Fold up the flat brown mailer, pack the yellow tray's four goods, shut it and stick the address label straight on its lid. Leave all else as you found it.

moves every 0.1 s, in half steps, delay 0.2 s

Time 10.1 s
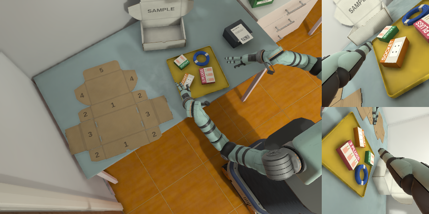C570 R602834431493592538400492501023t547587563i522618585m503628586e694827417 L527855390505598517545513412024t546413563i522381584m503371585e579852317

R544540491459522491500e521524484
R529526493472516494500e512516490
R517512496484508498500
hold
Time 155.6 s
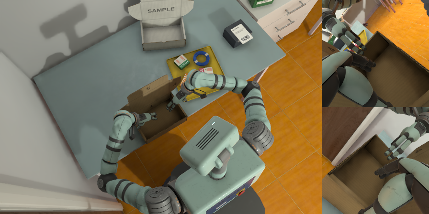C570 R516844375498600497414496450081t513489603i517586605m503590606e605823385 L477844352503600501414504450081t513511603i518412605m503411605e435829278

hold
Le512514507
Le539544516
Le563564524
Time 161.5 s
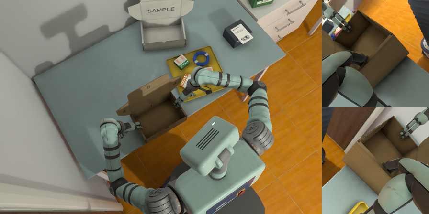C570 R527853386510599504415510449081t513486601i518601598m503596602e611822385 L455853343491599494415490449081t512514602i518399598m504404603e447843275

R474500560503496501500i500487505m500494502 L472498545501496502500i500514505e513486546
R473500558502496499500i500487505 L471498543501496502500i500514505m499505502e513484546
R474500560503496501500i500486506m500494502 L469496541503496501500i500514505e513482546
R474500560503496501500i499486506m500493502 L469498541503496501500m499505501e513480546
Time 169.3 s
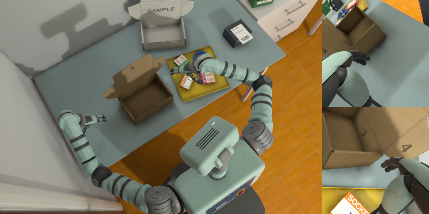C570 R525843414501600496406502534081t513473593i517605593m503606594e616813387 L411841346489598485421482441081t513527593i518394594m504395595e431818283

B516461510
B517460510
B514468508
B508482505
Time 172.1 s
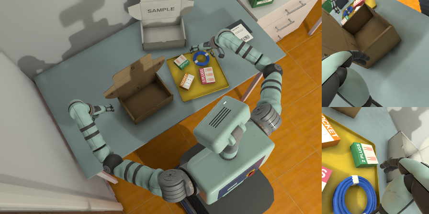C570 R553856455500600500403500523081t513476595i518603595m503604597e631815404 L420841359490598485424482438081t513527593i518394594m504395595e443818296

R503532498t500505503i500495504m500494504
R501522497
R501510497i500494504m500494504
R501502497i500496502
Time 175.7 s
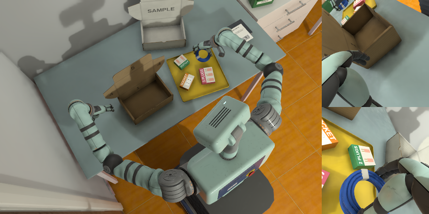C570 R553852455500600500403500523079t513489603i518580605m504580605e631814405 L420841359490598485424482438081t513527593i518394594m504395595e443818296

R496494493
R470484465
R440476434500504500500
R426474422500506500500e472506508
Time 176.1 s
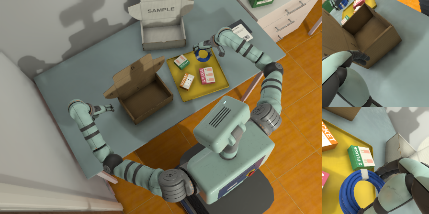C570 R552851454500600500403500523079t513489603i518580605m504580605e631813405 L420841359490598484424482438081t513527593i518394594m504395595e443818296

R425474420500506500500e463510509
R426476422501506502500
R426480419
R426482419498504501500
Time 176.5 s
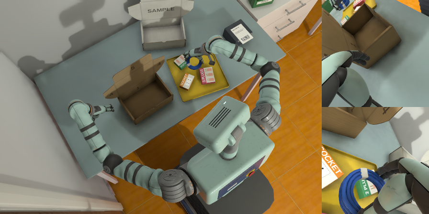C570 R537847439501600500404501526079t513489603i518580605m504580605e627814406 L420841359490598484424482438081t513527593i518394594m504395595e443818296

R426484422498506501500
R423486421500506500500
R423488421500506500500
R423490421498506501500
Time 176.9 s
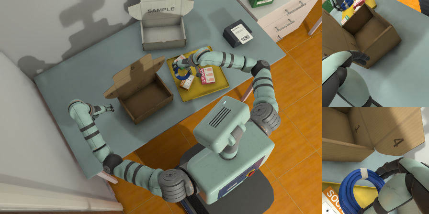C570 R521843422500600500405500530079t513489603i518580605m504580605e615815409 L420841359490598484424482438081t513527593i518394594m504395595e443818296

R422492424498506501500e408512490
R419494426500504500500
R418496429501504502500
R416496433501506502500
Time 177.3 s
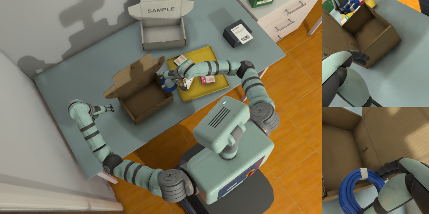C570 R503842405500600500406500535079t513489603i518580605m504580605e596816408 L420841359490598485424482438081t513527593i518394594m504395595e443818296

R412496438500506500500
R408498445498506501500
R407500455499506503500
R409504473501504502500
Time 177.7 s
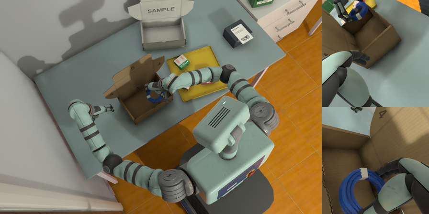C570 R483842390501600500408501539079t513489603i518580605m504580605e574815403 L420841359490598485424482438081t513527593i518394594m504395595e443818296

R420514487501504502500
R455542496
R487572501
R502584503
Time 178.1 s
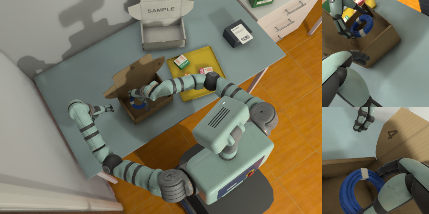C570 R463844383501600500409501542079t513489603i518580605m504580605e556812392 L420842359490598485424482438081t513527593i518394594m504395595e443818296

R507582503
R506562501
R504538500
R502514499t500507502i500499500m500501500
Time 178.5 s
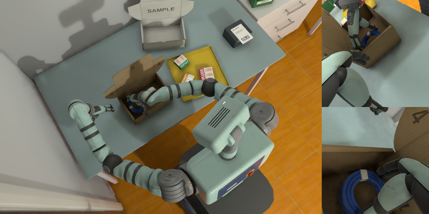C570 R461862384501600500409500542079t513489603i518580605m504580605e556820387 L420841359490598485424482438081t513527593i518394594m504395595e443818296

R503502501t500499499i500510497m500511497
Rt499493496i500517494m500517495
Rt499493496i500516494m500516495
R503498501t500494496i500510496m500509497
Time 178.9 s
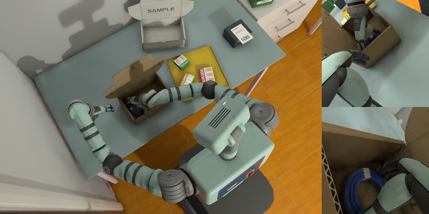C570 R461867383501600500409500542081t512486602i518584604m504585605e556822386 L420841359490598485424482438081t513527593i518394594m504395595e443818296

Rt501498498i500503498
hold
hold
hold
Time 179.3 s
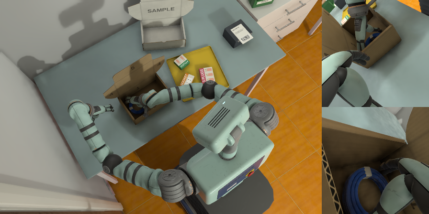C570 R461867384500600500409500542081t512480598i518599599m503599600e556822386 L420842359490598485424482438081t513527593i518394594m504395595e443818296

hold
hold
R504496500
R506494501
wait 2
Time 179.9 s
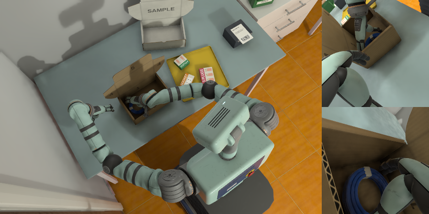C570 R461867384500600500409500542081t513480598i518599598m503599600e556822386 L420842359490598485424482438081t513527593i518394594m504395595e443818296

hold
R503472498
R503442498
R502416499
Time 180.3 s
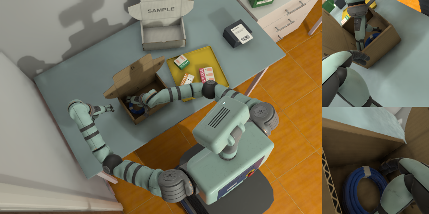C570 R462866384500600500409500542081t513480598i518599598m503599600e556822386 L420842359490598485424482438081t513527593i518394594m504395595e443818296

R506404498t500502501i500498501m500497502e493456519
R520412506500498500500t500504502i500496502m500494503
R539432513500494500500i500497502m500494503
R567462523500490500500t500503502i500497502m500496502
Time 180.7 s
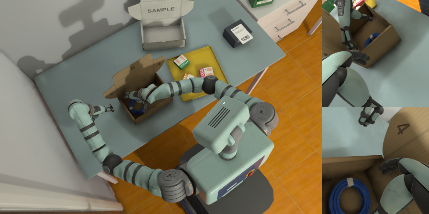C570 R462848384500600501409500542081t513481598i518598599m503598601e556816390 L420841359490598485424483438081t513527593i518394594m504395595e443818296

R590488532500486500500i500497502
R599498536499484498500t500501501i500497502m500499501
R600500537499484498500t500502502
R599502539499484498500t500501500m500499500
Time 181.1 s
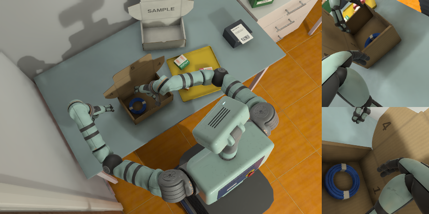C570 R477842390499600501406499534081t513485600i518594601m504593603e567815399 L420842359490598485424483438081t513527593i518394594m504395595e443818296

R597504540499484498500t500506502i500496502m500497501
R596504542499484498500t500501500i500499500m499500500
R598504544499484498500m500501500
R598508544499484498500
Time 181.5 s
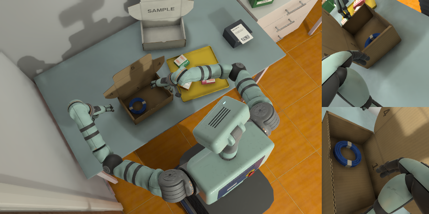C570 R498842398500600501403499523081t513488602i518591603m503591604e589817407 L420841359490598485424483438081t513527593i518394594m504395595e443818296

R598510544500484500500i500501500
R595512543500484500500
R595516543499484498500
R594518542499484498500e584496479
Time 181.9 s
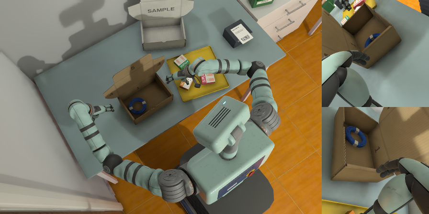C570 R519844408499600501401499510081t513487602i518592603m503592604e612816408 L420841359490598485424482438081t513527593i518394594m504395595e443818296

R594518542499484498500e579496475
R595518541499484498500e572490475
R594518542500484500500
R592518543500484500500
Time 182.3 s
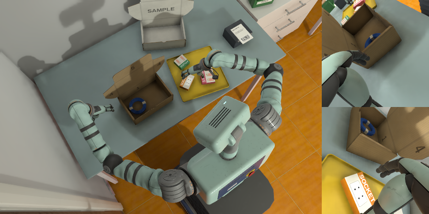C570 R540849418500600500400500498081t513487602i518592603m503592604e632815404 L420841359490598485424482438081t513527593i518394594m504395595e443818296

R585516540502484499500
R553508523
hold
hold
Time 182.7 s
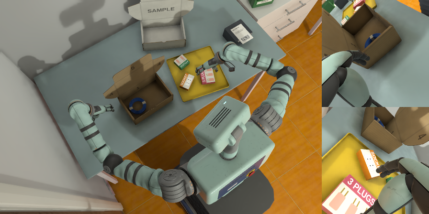C570 R559853427499600500401499486081t513487602i518592603m503592604e645812398 L421841359490598485424482438081t513527593i518394594m504395595e443818296

R499496498
R501500497
R502522499500498500500
R502544499
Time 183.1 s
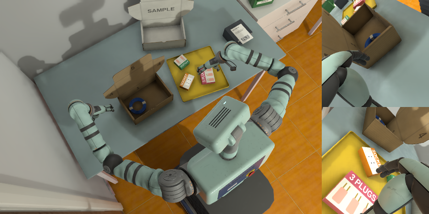C570 R559853427500600501401500486081t513487602i518592603m503592604e646811398 L420841359490598485424482438081t513527593i518394594m504395595e443818296

R501546497
R501538497t500502501i500498501m500497501
R501526497t500504502i500496502m500495501
R501516497t500504502i500496502m500495501
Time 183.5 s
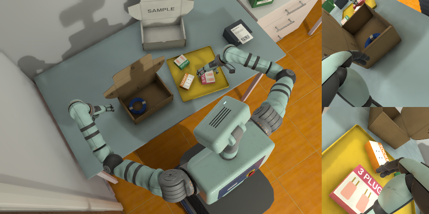C570 R559862427500600500401500485081t513487602i518592603m503592604e645816396 L421841359490598485424482438081t513527593i518394594m504395595e443818296

Rt500504502i500496502m500496501
Rt500503501i500496501m500496500
Rt500503501i500495501m500495500
Rt500503501i500495500m500495500
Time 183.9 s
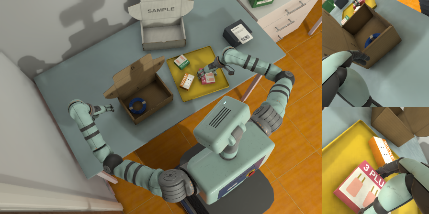C570 R559865427500600500401500485081t513491604i518587605m504587605e645818396 L420841359490598485424482438081t513527593i518394594m504395595e443818296

Rt500506500i500495500m500495500
R502498499t500505500i500496500m500495500
Rt500499500i500501500m500495500
Rt500502501i500498500m500499500
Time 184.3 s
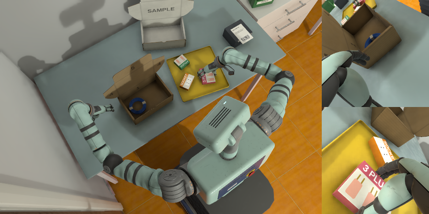C570 R559865427500600500401500485073t513496605i518581605m504581605e645818396 L420841359490598485424482438081t513527593i518394594m504395595e443818296

Rt500508502i500495501m500499500
Rt500514502i500493501m500498500
R499494498
R499478498t500510501i500493500m500496500
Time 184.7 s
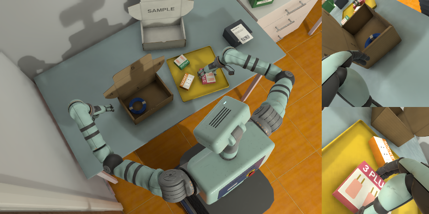C570 R560865427500600500401500485071t513496605i518580606m504580605e645818396 L420841359490598485424482438081t513527593i518394594m504395595e443818296

R501458497
R501432497
R502418499i499493501
R502444499
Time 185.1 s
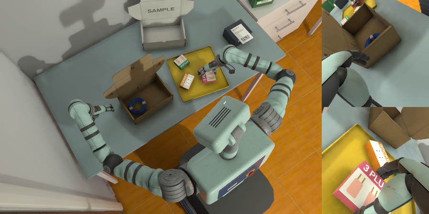C570 R559860427500600500401500485069t513498605i518579605m504580605e645816396 L420841359490598484424482438081t513527593i518394594m504395595e443818296

R501480497
hold
hold
hold
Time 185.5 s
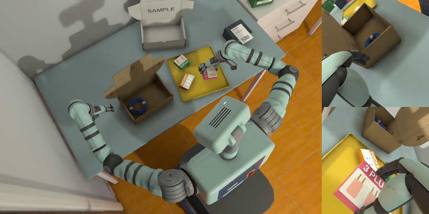C570 R559850427500600501401500485069t513498605i517579606m503580605e646809398 L420841359490598485424482438081t513527593i518394594m504395595e443818296

hold
hold
R500498496
hold
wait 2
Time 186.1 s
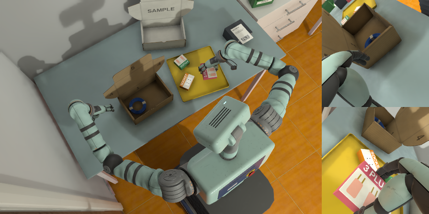C570 R559851427500600500401500485069t513498605i517579606m503580605e646809398 L420841359490598485424482438081t513527593i518394594m504395595e443818296

R466488484500516500500
R431478471500532500500e461510521
R416474466500536500500e448514526
R415476464500536500500e439512527
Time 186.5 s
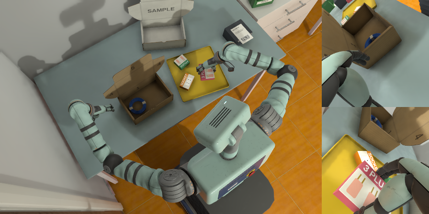C570 R554850425500600500400500494069t513498605i517579606m503580605e645809399 L421841359490598484424482438081t513527593i518394594m504395595e443818296

R415476464500538500500e430512528
R415476464501538502500e419514526
R415480464501538502500
R414480463499538503500
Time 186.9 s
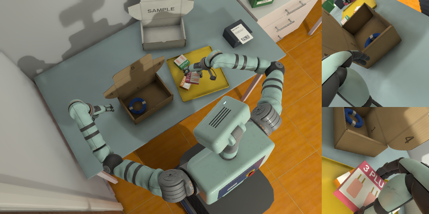C570 R535845417501600500402501522069t513498605i517579606m503580605e632812405 L420841359490598484424482438081t513527593i518394594m504395595e443818296

R412482464499538503500
R412486464500538500500
R411488465500538500500
R411490465501536502500
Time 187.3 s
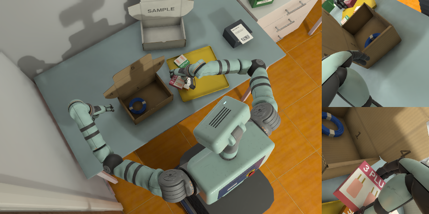C570 R516842410500600500413500549069t513498605i517579606m503580605e611814409 L420841359490598484424482438081t513527593i518394594m504395595e443818296

R413492466501536502500
R414496467498538501500
R421508470498534501500
R436522475501528502500
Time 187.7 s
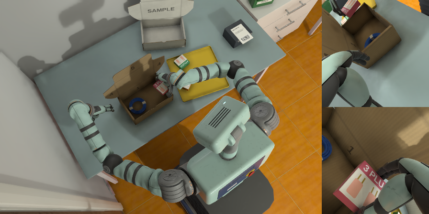C570 R496841403501600500430500571069t513498605i517579606m503580605e586813408 L420841359490598485424482438081t513527593i518394594m504395595e443818296

R464548485501516502500
R492574495
R506586501
R506582501
